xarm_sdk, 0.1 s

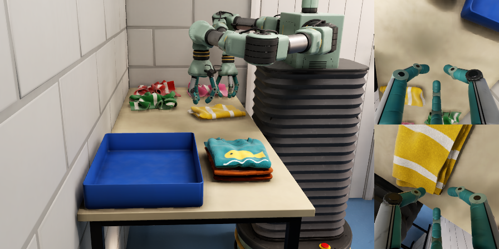R 319 -156 74, -1 15 -99, 7 -99 -15, 51, tips 0 -34 146, 29 17 146, -29 17 146. L 482 221 150, 0 -1 -100, 68 74 0, 35, tips 0 25 147, 22 -13 147, -22 -13 147. Base. Camera 600 1597 506, -5 -95 -31, -100 5 1
right.set_servo_cartesian([318.8, -156.3, 74.1, -171.2, 0.2, 3.8])
right.set_gripper_position(307)
right.move_thumb(0.0, -33.7, 146.1)
right.move_index(29.5, 16.7, 146.3)
right.move_middle(-28.8, 16.9, 146.3)
left.set_servo_cartesian([481.6, 221.2, 150.0, -179.8, 0.3, 137.3])
left.set_gripper_position(207)
left.move_thumb(0.0, 25.0, 146.7)
left.move_index(22.2, -12.6, 146.6)
left.move_middle(-22.0, -12.8, 146.6)
base.move(0.0, 0.0, 0.0)

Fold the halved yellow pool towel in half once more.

right.set_servo_cartesian([311.9, -152.5, 90.3, -176.4, 0.5, -4.0])
right.set_gripper_position(300)
right.move_thumb(0.0, -33.9, 146.0)
right.move_index(29.4, 17.1, 146.6)
right.move_middle(-28.4, 16.8, 146.3)
left.set_servo_cartesian([481.9, 221.2, 149.8, -179.7, 0.4, 137.3])
left.move_thumb(0.0, 24.5, 146.5)
left.move_index(22.0, -12.3, 146.5)
left.move_middle(-22.0, -13.4, 146.6)
